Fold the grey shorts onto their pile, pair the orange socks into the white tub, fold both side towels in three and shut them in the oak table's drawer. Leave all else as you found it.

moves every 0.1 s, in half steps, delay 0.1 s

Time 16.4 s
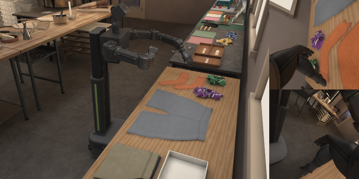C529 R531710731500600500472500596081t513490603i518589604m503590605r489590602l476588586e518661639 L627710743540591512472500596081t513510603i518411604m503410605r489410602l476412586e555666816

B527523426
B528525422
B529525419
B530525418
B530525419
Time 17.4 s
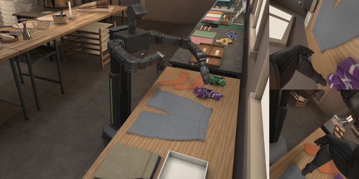C529 R554710697500600500527500596081t513490603i518589604m503590605r489590602l476588586e494661626 L642711657540591489527500596081t513510603i518411604m503410605r489410602l476412586e619666757

B516514455
B512511465
B508508476
B504505487
hold
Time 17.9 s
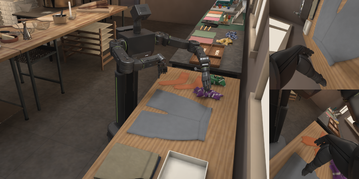C529 R557710686500600500541500591081t513490603i518589604m503590605r489590602l476588586e486661626 L637711633538591483541500591081t513510603i518411604m503410605r489410602l476412586e630666735

hold
hold
hold
hold
hold
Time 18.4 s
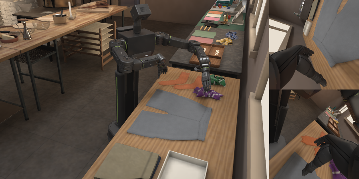C529 R557710686500600500542500591081t513490603i518589604m503590605r489590602l476588586e486661626 L636710632538591482542500591081t513510603i518411604m503410605r489410602l476412586e630666735

hold
hold
R495520503t500505501i500495501m500494500r500495500l500496502 L499518491502500503500t500495501i500505501m500506500r500506500l500504502
R495542503t500511501i500489501m500489500r500489500l500492504 L502540479503500508500t500489501i500511501m500511500r500511500l500508504
R493558505t500511501i500487501m500488500r500488500l500492504 L504558471505500511500t500489501i500513501m500512500r500512500l500508504
R493560505t500512500i500489500m500488500r500488500l500494503 L506560469505500511500t500488500i500511500m500512500r500512500l500506503
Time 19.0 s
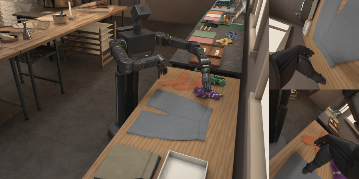C529 R557713686500600500542500591076t513495604i518583605m503584605r490584602l476584588e486663626 L637713631536592483542500591076t513505604i518417605m503416605r490416602l476416588e629668732

R495562506t500511500i500489500m500488500r500488500l501492502 L504560471505500511500t500489500i500511500m500512500r500512500l501508502
R495562506t500504500i500499500m500499500r500494500l501493502 L504558471504500509500t500496500i500501500m500501500r500506500l501507502
R493562507t501515499i500493500m500496500r500495500l500493501e499530506 L504558471504500509500t501485499i500507500m500504500r500504500l500507501
R493560507t500503500i500497500m500497500r500498500 L506558469504500509500t500497500i500503500m500503500r500502500
R493560505t500509499i500494499 L506560469505500511500t500491499i500506499
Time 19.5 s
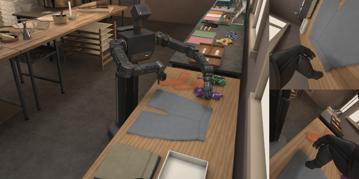C529 R556727687500600500542500591049t513510605i518571606m503572605r490570602l477572592e486671627 L638727624528595487542500591049t513490605i518429606m503428605r490430602l477428592e624674722

R493562505t499497500i500500499 L506560469504500509500t499503500i500500499
R495560506i500501500 L504558471504500509500i500499500
R493558507 L503556473504500509500
R495540506t500498500 L500538483t500502500
hold
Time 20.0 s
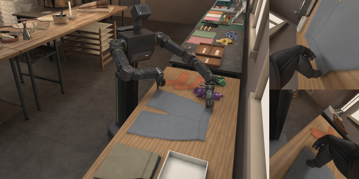C529 R555741688500600500542500591043t512512604i518567605m503568605r490568602l477570592e486678629 L640740617520597490542500591043t512488604i518432605m503432605r490432602l477430592e613680707

L496502501
hold
hold
hold
hold
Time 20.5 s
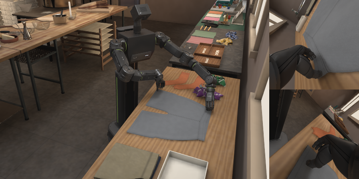C529 R555743688500600500542500591044t512511604i518568605m503568605r490568602l477570592e486680630 L640743616519598491542500591044t512489604i518432605m503432605r490432602l477430592e609681702

R497498499 L495496503
R496498498 L493494505
hold
hold
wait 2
R498508501 L495504503497500495500
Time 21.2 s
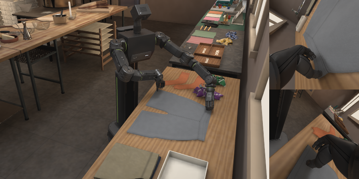C529 R555743688500600500542500591044t512511604i518568605m503568605r490568602l477570592e486680630 L640743616519598491542500591044t512489604i518432605m503432605r490432602l477430592e610681703

R499516503 L496512505492500491500
R499522503 L496520505488500486500
R499522503 L497522507485500486500
R499516503 L496516505
R499512503 L498510504494502495500
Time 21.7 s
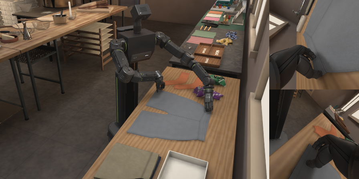C529 R555746688500600500542500591044t512511604i518568605m503568605r490568602l477570592e486682631 L640746616525596485543503590044t512489604i518432605m503432605r490432602l477430592e612684708

R498506501 L498506501
R498506501 L500508500
hold
R498504501 L498506501
hold
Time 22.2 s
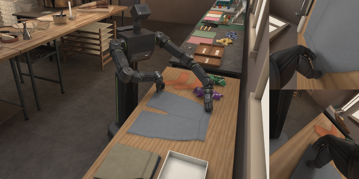C529 R555748688500600500542500591045t512510604i517567605m503567605r490568602l477570592e486682631 L640747616528594482543504590044t512489604i517433605m503432605r490432602l477430592e612685708

Rt501502500
Rt502502501i500501500
hold
Lt501499501i501499500
Rt502502500
hold
Rt502503500i500498500m500498500r500498500l500499500 L499506503t501498500i500502500m500502500r500502500l500501500
Rt501505500i500495500m500495500r500495500l500496500 Lt500496500i500505500m500505500r500505500l500504500
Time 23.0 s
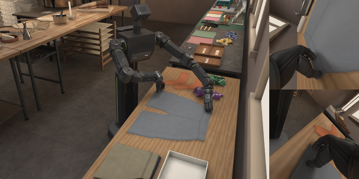C529 R555747688500600500542500591045t512510605i517568605m503567605r490568602l477570592e486682631 L640747616528594482543504590044t512489605i518433605m503432605r490432602l477430592e612685708

Rr500495500 L499504503m500505500r500505500
Ri500495500m500495500r500495500l500496500 Lt500496500m500505500r500505500l500504500
Ri500495500m500495500r500495500l500496500 Lt501495500i500505500m500505500r500505500l500504500
R498502501i500495500m500495500r500495500l500496500 Lm500505500r500505500l500504500
Rt501506500i500495500m500495500r500495500l500496500 L498506504t500495500i500505500m500505500r500505500l500504500
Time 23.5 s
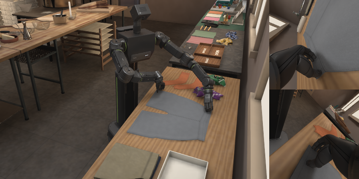C529 R555747688500600500542500591037t512511605i517561605m503560605r490561602l477564592e486682631 L640747616528594482543504590036t512486605i518435605m504440605r490440602l477436592e612685708

R500504500i500495500m500495500r500495500l500495500 Lt500495500i500505500m500505500r500505500l500505500
Rt501506500i500495500m500495500r500495500l500495500 Lt500494500i500505500m500505500r500505500l500505500
Rt501507500i500495500m500495500r500495500l500495500 Lt501493500i500506500m500505500r500505500l500505500
R498504501i500494500m500495500r500495500l500495500 Lt501493500m500505500r500505500l500505500
Rt501508500i500494500m500495500r500495500l500494500 Lt501493500i500502500m500505500r500505500l501506500
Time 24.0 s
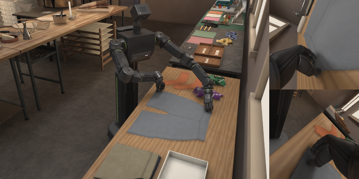C529 R555747688500600500542500591027t512514605i517553606m503553605r490553602l476557592e486682631 L640747616528594482543505590026t512481605i517437606m504447606r490447602l476443592e612685709

Rt501509500i500494500m500495500r500494500l501494500 L501506504t500493499m500506499r500505500l501506500
Rt501510500i500494500m500495500r500494500l501494500 Lt500492499m500506499r500505500l500506500
Rt502504499i500494500m500494500r500494500l500494500 Lt500493499m500505499r500506500l500506500
Ri500493499m500494500r500494500l500494500 Lm500505500r500506500l500506500
R499502503i500493498m500494499r500494500l500494500 Lt500494500m500505500r500506500l500506500
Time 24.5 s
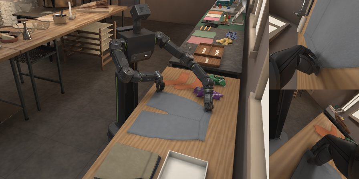C529 R555747688500600500542500591016t511517605i517545606m503545606r490544603l477547592e486682631 L640747616527594482543505590015t512473605i517436606m503454605r490455603l477453592e612685709

Rm500494499r500495499l500494500 Lm500505500r500506500l500506500
R498504501t502510499m500499499 Lt501493499m500506499
Rt503523495i499493497m501497498 Lt501492499m500502499
Rt505534488i498487493m501494496 Lt501486495i500508498m500505497r500493499l501494499
Rt505534486i498485492m501493496 L498504504t503474489i500515496m501508495r500493499
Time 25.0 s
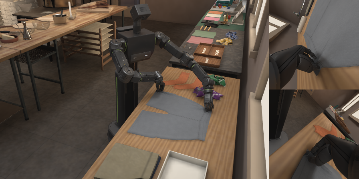C529 R555747688500600500542500591006t511521604i517538604m503540604r489539602l476541592e486682631 L640747616528594482543505590011t512471605i517437606m503457606r489462603l476459592e612685709

Rm500492496 Lt505466482i500520495m501512494l500495500
Rt505531486 L498504504t504469483i500516496
Rt505531486i497483491m499490496 Lt503472484i500509497
Rt505532486 L497506502i499509497r500501500l500501500
Rt505532485m500489495
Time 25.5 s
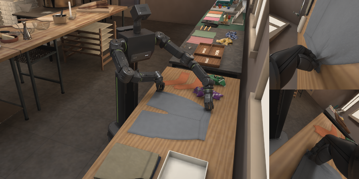C529 R555747688500600500542500591001t512526604i518538604m504540605r489539602l476540592e486682631 L640747616528594482543504590000t515464604i518449604m507455607r489455602l477453592e612685709

Rt505533485
R500504500 Lm497514493
hold
hold
L499506503t502472483
hold
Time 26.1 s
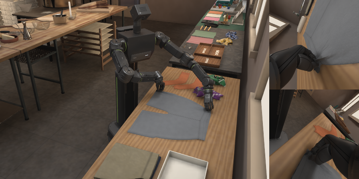C529 R555747688500600500542500591000t512526604i518538604m504539605r489538602l476540592e486683631 L640747616528594482543504590000t515464604i517449604m505456607r489456602l477454592e612685709

hold
Lt502472484
hold
L498506501
Lm500514493
hold
Li500510496
Lr500501500l500501500
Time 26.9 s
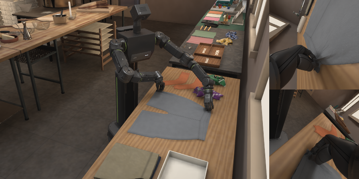C529 R555747688500600500542500591000t512526604i518538604m504539605r489538602l476540592e486683631 L640747616528594482543504590000t514463603i517448604m502457606r489456602l477454592e612685708

Lt503472484
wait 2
R494488492 L497496499501498497500
R491470484 L496488498500498493500
R490454478t505533484 L493480497500498490500
R487448477 L493472497500498490500t502473484i500512496
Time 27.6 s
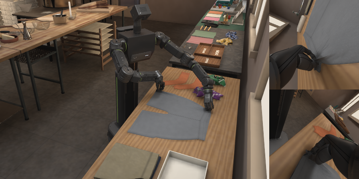C529 R554745687500600500542500591000t512526604i518538604m503540606r489538602l476540592e485681630 L640747615530594483543503590000t516461603i517447604m502458606r489457602l477455592e612685709

R487448477 L493468500500498490500
R486448476 L492470498500498490500
R483454468 L493474497499498491500m502510495
R480456460501502502500 L492480496497500492500
R477460453 L494480495498500494500
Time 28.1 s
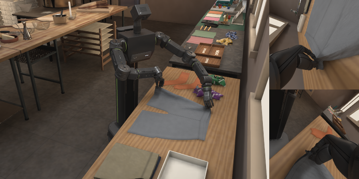C529 R551734680500600500542500591000t512526604i518538604m503540606r489538602l476540592e480675627 L639741614537591483542500591000t517459602i517445604m503461605r489457602l477455592e616682712

R476460451 L495482496498500494500
R476462451e463472489 L495482496498500494500
R476462451 L493482497497500495500
R477462453 L493482497497500495500
R476462451 L495480496497500495500
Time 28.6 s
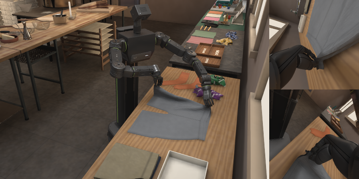C529 R547725669500600501543499590000t512526604i518538604m503540606r489538602l476540592e471670624 L638737613541589481542500591000t517459602i517445604m504461605r489457602l477455592e617680712

R476462451 L494480495498500494500
R476462451 L494480495498500494500
R477462453 L495482496498500494500
R478464454498500501500 L493484497497500495500
R484476470
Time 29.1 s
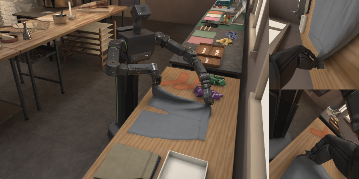C529 R542717659500600501543499590000t512526604i518538604m503540606r489538602l476540592e463665623 L638733612545587480542499591000t518457602i517444605m504464604r489457602l477455592e618678713

R491486487
L498496501t499480487
hold
Lt500483489
R498500501 Li500518494
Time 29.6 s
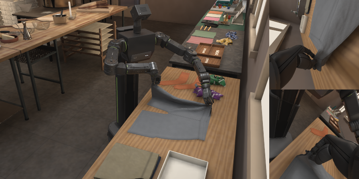C529 R540714656500600500543500590000t512526604i518538604m503540606r489538602l476540592e460664623 L638732611545587479542500591000t516452600i517442605m504469601r489457602l477455592e618678713

hold
L499500503
hold
hold
hold
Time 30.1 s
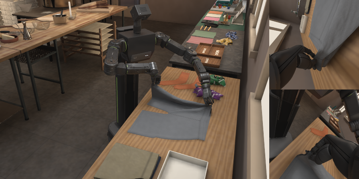C529 R540715655499600500543500590000t512526604i518538604m503540606r489538602l476540592e460664623 L638733611545587479542500591000t517452599i519442605m504469601r489457602l477455592e618678713

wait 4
B504495500
B510486500
B518475500
B525465499
B530457499
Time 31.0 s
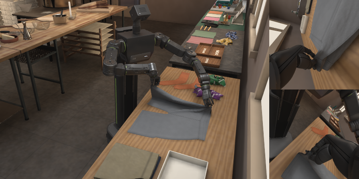C529 R537714648499600500543501590000t512526604i518538604m503540606r489538602l476540592e458664617 L635733604545587479542500591000t517452599i519442605m504469601r489457602l477455592e615678707

B534451499
B537448500
B538447500
B538448499
B536450499
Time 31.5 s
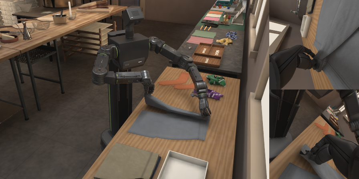C529 R523715618499600500543500590000t512526604i518538604m503540606r489538602l476540592e444664589 L620733573545587479542500591000t517452599i519442605m504469601r489457602l477455592e602678678

B532455499
B527462500
B521471500
B514480500
B506491500
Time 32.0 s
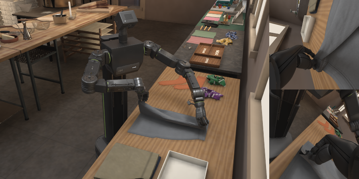C529 R512715594500600500543500590000t512526604i518539604m503540606r489538602l476540592e433664564 L609733550545587479542499591000t517452599i519442605m504469601r489457602l477455592e591678653

hold
hold
B500500500
hold
hold
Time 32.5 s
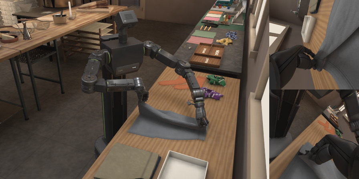C529 R512714594499600500543500590000t512526604i518539604m503540606r489538602l476540592e432664562 L609732550545587479542500591000t517452599i519442605m504469601r489457602l477455592e590678651

hold
hold
hold
hold
hold
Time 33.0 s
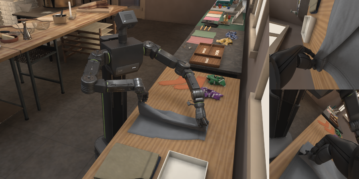C529 R512715594499600500543500590000t512526604i518539604m503540606r489538602l476540592e432664562 L609733549545587479542500591000t517452599i519442605m504469601r489457602l477455592e590678651

R490510482 L496500501
R482520466 L496504501
R475528454 L496506501
R474530452 L496506501
R474532452 L496506501
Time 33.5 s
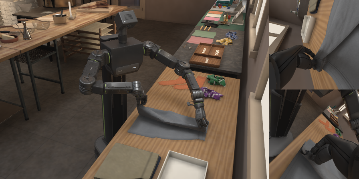C529 R510717589500600500543500590000t512526604i518539604m503540606r489538602l476540592e429665562 L609733549545587479542500591000t517452599i519442605m504469601r489457602l477455592e589679650

R474532452 L496506501
R474532452t505533484 L496508501
R475530449497498499500 L494506499
R476530451 L496506498
R476532451 L497506499
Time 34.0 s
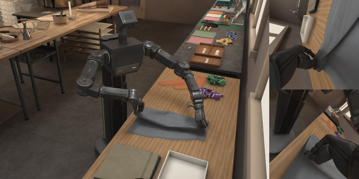C529 R504725577500600500543500591000t512526604i518539604m503540606r489538602l476540592e425669563 L608736548545587479542500591000t517452599i519442605m504469601r489457602l477455592e588679650

R478538457e497508502 L497512499
R481546462 L494518499
R485550467 L493522497
R486552469 L493524497
R486552469500500500500 L493526497
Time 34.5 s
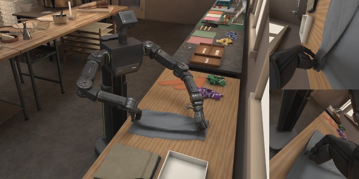C529 R500735567500600500542500591000t512526604i518539604m503540606r489538602l476540592e424671564 L608739547545587479542500591000t517452599i519442605m504469601r489457602l477455592e587681648

R485548471 L493524497
R489534481 L493516500
L497506502
hold
hold
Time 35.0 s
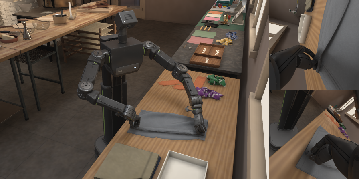C529 R498743562500600500542500591000t512526604i518539604m503540606r490538602l476540592e425676565 L607743546545587479542500591000t517452599i519442605m504469601r489457602l477455592e584683646

hold
R497500499t505532485i497483491 L496498501t500485490i498518494m500499500
Rt503523492i499494497m500499498r499508502l498506501 L496498498t498497497i499511497m499491503r499494502l499494501
R497500499t501501499i500514502m500513500r499517502l497520502 L496498498497500499500t497520505i499499500m499477506r500486502l498485502
Rt501484501i500528502m500528500r499530501l499526500 Lt497538506i500490500m499466505r500478500l500478500
Rt501478500i500528499m500525500r501521500l502524498 Lt498537505i500487500m500468502l501482499
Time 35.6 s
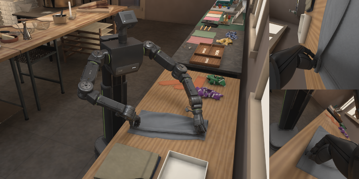C529 R497743562500600500542500591003t512528604i518542605m503544606r489546603l474547594e425676565 L607743546545587479542500591000t515455600i518442605m504460603r489451603l475449593e584683645

R500496500t500482500i499519498m500514499r501511499 L498496504t498533500m500480499r501490499
R499482498t500493499m500507499r501506498l502507499 L497482502t499515499i500496500m500492499r500492500l501493499
R499464498t500499500i500503500 L496464501t499503499m500499499r500495500
R500448500500504500500 L491444504t500496500m500501500
R502438503500510500500r500501500e487468495 L487434509
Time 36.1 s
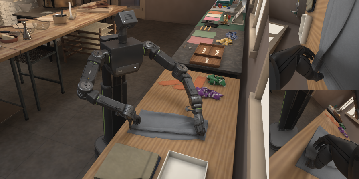C529 R497741562500600500542500591048t513509604i517569605m503569605r489569602l476572592e424675565 L606741545545586478542501591053t512495604i517430605m503430605r489431603l477429592e585683646

R505432507500514500500 L483430514
R505430507500514500500 L481430515
R506432508500514500500 L481430515e523466516
R506432505500514500500 L482432512
R507432507500514500500 L483432514
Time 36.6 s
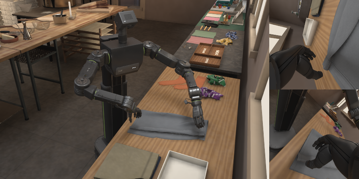C529 R498727562500600500550500587049t513509605i518570605m503570605r489570602l477572592e420668564 L603727548545586478542501591049t512492604i517430605m503430605r489430602l477428592e591677651

R505436507500514500500 L483436514
R503454505 L488454511
hold
L497492502
L498498501
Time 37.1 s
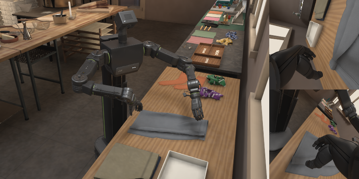C529 R499715563500600499557501582049t513509605i518570605m503570605r489570602l477572592e418664564 L600715550545586478542501591049t512492604i517430605m503430605r489430602l477428592e594671654

hold
hold
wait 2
R501498504
hold
hold
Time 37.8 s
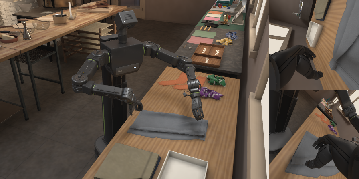C529 R500715563500600500557500582049t513509605i518570605m503570605r489570602l477572592e418664564 L600715549545586478542501591049t512492604i517430605m503430605r489430602l477428592e594671654

hold
R519516506495500503500 L483514507497502507500
R540532509488500508500 L469532512494504512500
R557546512484500511500e570504488 L458546517490508517500
R564546512482500512500 L458548519488508518500
R562546513484500511500 L458546519486508519500
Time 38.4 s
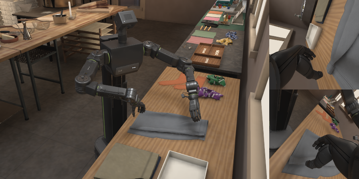C529 R505720564496600495557507582049t513509605i518570605m503570605r489570602l477572592e425665563 L596720551540588475544506590049t512492604i517430605m503430605r489430602l477428592e594674656

R561546514482500510500 L455546519488508518500
R561548514482500510500 L454548517488510518500
R560548512482500510500 L455548519488510518500
R561546511482500510500 L456548518488510518500
R557546512482500510500 L458548517488508518500
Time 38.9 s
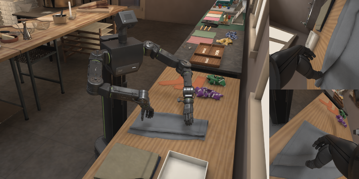C529 R519730566487598482556522580049t513509605i518570605m503570605r489570602l477572592e442667562 L586730554526590464548520585049t512492604i517430605m503430605r489430602l477428592e594682662

R540550509e562514513 L469552512
R519554506493500505500 L483554507
R504546502 L492546503
R497532502 L494532502
R497516502
